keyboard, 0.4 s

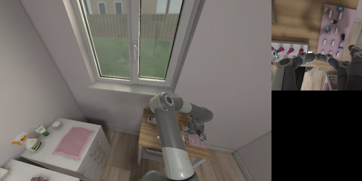R 489 801 399, 4 100 0, 99 -4 -15, 4, tips 0 -18 158, 30 107 169, 0 10 161, -30 107 169. Base. Camera 891, 0 62 79, 100 0 0

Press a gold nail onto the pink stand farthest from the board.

> a55 f3 s3 q24 j1 x4 thumb 0 1 -1 index 0 -5 3 middle 0 -3 -1 ring 0 -5 3
